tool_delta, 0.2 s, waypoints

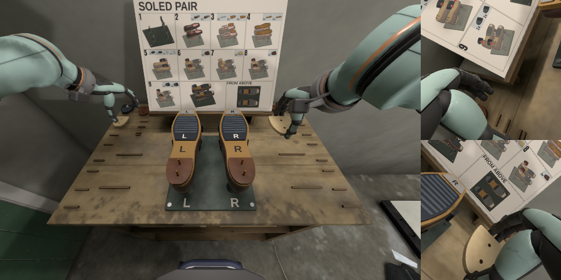R 175 232 247, 1 100 1, -2 -1 100, 55, tips 13 5 105, 18 73 106, 3 73 105. L -264 279 352, 0 100 -1, -47 -1 -88, 68, tips 12 1 105, 18 -79 106, 3 -80 106. Base. Head 0 33. Camera 419, 0 77 64, 100 0 0

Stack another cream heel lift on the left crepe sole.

R536468486501501499485t500515499i500491500m500494499 L452492518501500484501t500499500i500500500m500499500 E499499
